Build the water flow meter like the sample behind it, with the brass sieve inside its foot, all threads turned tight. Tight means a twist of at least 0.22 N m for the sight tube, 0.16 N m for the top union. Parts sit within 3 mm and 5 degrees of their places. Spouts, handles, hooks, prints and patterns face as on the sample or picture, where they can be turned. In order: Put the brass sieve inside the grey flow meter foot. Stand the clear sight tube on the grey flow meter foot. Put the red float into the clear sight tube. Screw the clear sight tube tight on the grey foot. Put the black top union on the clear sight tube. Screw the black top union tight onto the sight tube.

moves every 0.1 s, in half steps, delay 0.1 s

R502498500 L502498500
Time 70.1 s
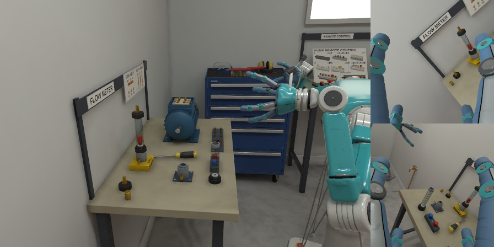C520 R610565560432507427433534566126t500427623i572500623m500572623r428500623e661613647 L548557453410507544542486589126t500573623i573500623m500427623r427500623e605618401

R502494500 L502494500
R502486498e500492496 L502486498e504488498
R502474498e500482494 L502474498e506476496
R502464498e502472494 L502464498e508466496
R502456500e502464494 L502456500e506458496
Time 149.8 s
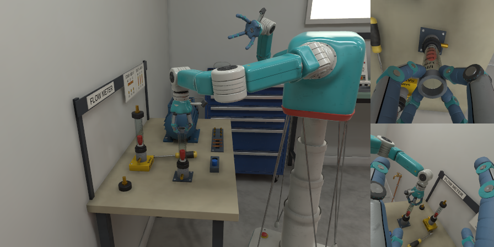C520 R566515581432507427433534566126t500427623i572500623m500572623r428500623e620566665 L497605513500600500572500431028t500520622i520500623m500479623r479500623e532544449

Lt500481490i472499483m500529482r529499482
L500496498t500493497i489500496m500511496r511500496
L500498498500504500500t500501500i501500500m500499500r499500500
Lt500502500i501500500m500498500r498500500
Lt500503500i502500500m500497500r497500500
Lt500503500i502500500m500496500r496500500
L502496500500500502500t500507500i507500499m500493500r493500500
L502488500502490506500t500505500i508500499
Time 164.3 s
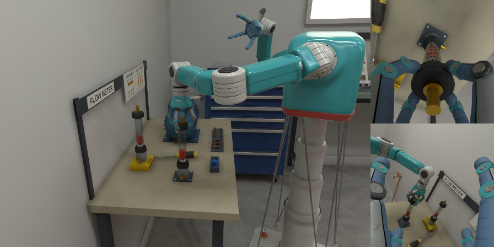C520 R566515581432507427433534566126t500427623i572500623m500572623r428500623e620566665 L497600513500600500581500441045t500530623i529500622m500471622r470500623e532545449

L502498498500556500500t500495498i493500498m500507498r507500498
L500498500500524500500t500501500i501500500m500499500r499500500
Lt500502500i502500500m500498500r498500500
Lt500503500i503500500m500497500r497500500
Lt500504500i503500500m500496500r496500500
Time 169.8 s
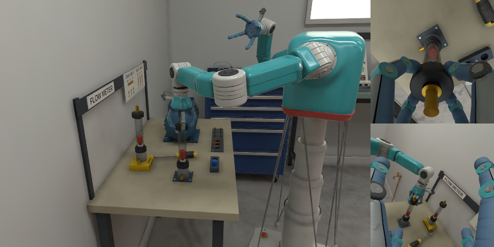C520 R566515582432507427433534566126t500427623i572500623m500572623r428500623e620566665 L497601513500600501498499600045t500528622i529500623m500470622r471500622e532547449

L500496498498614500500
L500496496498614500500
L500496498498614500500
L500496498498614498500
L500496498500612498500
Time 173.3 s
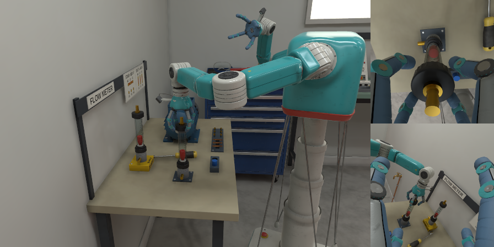C520 R566515581432507427433534566126t500427623i572500623m500572623r428500623e620566665 L497601513500600500438500579059t500536623i537500623m500464623r463500623e532548450

L502496498502388502500
L502496500500386500500
L502498500500388500500
L500498500500388502500
L502498500500388502500
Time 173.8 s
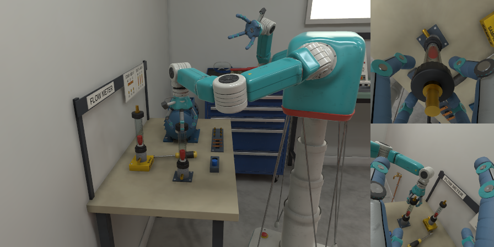C520 R566515581432507427433534566126t500427623i572500623m500572623r428500623e620566665 L497601513500600500403500477059t500536623i537500623m500464623r463500623e533551450

L502498498500386502500
L502498498500388500500
L502496500500388500500
L502498500500390502500t500497500i496500500m500504500r504500500
L502498500500400502500t500496500i495500500m500505500
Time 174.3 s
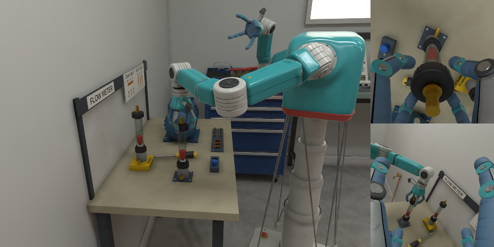C520 R566515581432507427433534566126t500427623i572500623m500572623r428500623e620566665 L497601513500600500461500408059t500536623i537500623m500464623r463500623e533554450

L502498498500416500500t500496500i495500500r504500500
L500496498500450500500t500496500i495500500m500504500r504500500
L500496500500486502500t500496500i495500500m500501500r504500500
L500498500500530500500t500496500i495500500m500499500r504500500
L502498498500566500500t500498500i496500499m500504499r504500499
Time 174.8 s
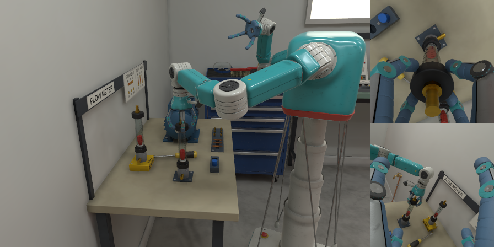C520 R566515581432507427433534566126t500427623i572500623m500572623r428500623e620566665 L497601513500600500506500400050t500531623i531500623m500468623r468500623e534556451

L500498498500590500500t500491497i486500495m500516495r514500495
L500498500500604498500t500485494i476500490m500525491r524500491
L502498500500612498500t500482493i474500488m500527489r526500489
L502496500500612498500t500483493
L502496500500612500500
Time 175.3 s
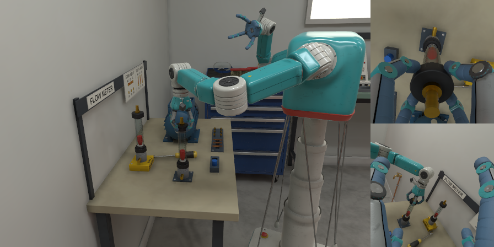C520 R566515581432507427433534566126t500427623i572500623m500572623r428500623e620566665 L497601513500600500420500441046t500529622i529500623m500469623r470500622e533552450

L502496500500614500500i475500489
L502496500500614498500
L502496500500614498500
L504496500500612500500
L504496500500614500500
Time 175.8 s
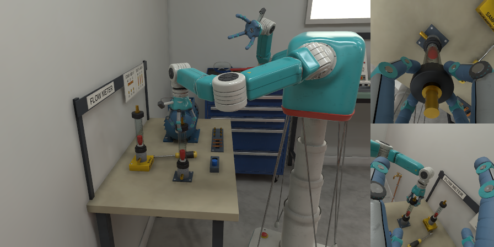C520 R566515581432507427433534566126t500427623i572500623m500572623r428500623e620566665 L497602513500600500405500530046t500528622i529500623m500469623r470500622e533550450

L504496498498612498500
L504496498498612498500
L504496498498614500500
L502496496500614500500
L502496496500612498500
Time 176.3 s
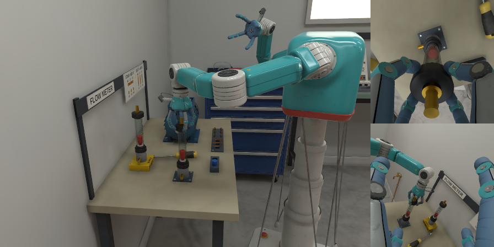C520 R566515582432507427433534566126t500427623i572500623m500572623r428500623e620566665 L497602513500600500478500598046t500528622i529500623m500469623r470500622e532547449

L502496496498612498500
L502496496498612500500
L502496496498612500500
L500496496498612500500
L500496496500614500500t500484494i475499489m499527489r526499489
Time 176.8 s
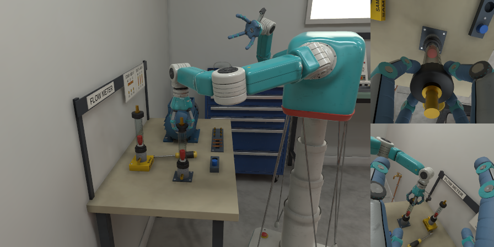C520 R566515581432507427433534566126t500427623i572500623m500572623r428500623e620566665 L497602513500600500573500568046t500528622i529500622m500469623r470500622e532545449

L500496496500614500500i476499489m499527489r526499489
L498496496498612500500i475499489m499527489r526499489
L498496496498612500500i475499489m499527488r526499489
L498496496500610500500i475498489m499527488r526498489
L498496498500598500500i475498489m499527488r526498489
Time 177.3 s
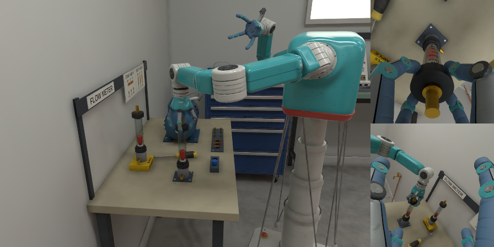C520 R566515582432507427433534566126t500427623i572500623m500572623r428500623e620566665 L498602513501600500592500462046t500529622i529500622m500469623r470500622e532543449

L498496498498582500500t500488496i481499493m499521493r520499493
L498496498498552500500t500496499i493500498m500507498r507500498
L498496498500522502500t500501500i501500500m500499500r499500500
Lt500502500i502500500m500498500r498500500
Lt500503500i502500500m500497500r497500500
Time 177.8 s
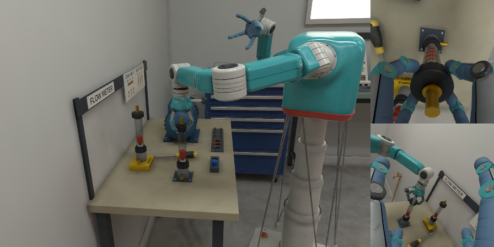C520 R566515581432507427433534566126t500427623i572500623m500572623r428500623e620566665 L497602513500600500569500428050t500530623i531500623m500468623r468500623e532542449

Lt500503500i503500500m500496500r496500500
Lt500505500i505500500
Li505500500r497500500
L502496500500494500500i503500500
L502496500500466500500i501500500
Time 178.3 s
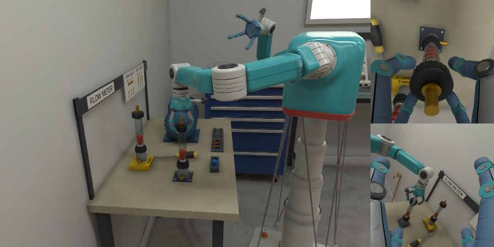C520 R566515581432507427433534566126t500427623i572500623m500572623r428500623e620566665 L497602513500600500571500429060t500536623i537500623m500464623r464500623e532542449

L502498500500434500500
L502498498500410500500
L502498498500394502500
L502498500502388502500
L502498500502388502500
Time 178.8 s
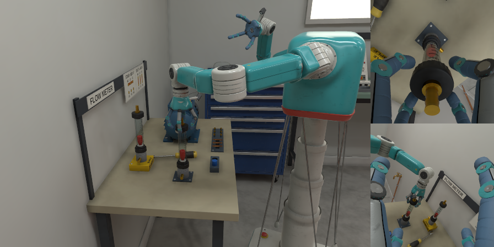C520 R566515581432507427433534566126t500427623i572500623m500572623r428500623e620566665 L497602513500600500600500493060t500537623i537500623m500463623r463500623e532543449

L500498500500386502500
L500498500500386500500
L502496498502388500500
L502496498500388502500
L502498498500388502500
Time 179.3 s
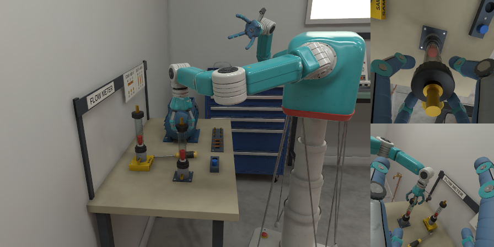C520 R566515581432507427433534566126t500427623i572500623m500572623r428500623e620566665 L497602513500600500547500588060t500537623i537500623m500463623r463500623e532545449

L502498500500388502500
L502498500500388502500e502516502
L502496500500388502500
L502498498500386502500
L502498500502388502500
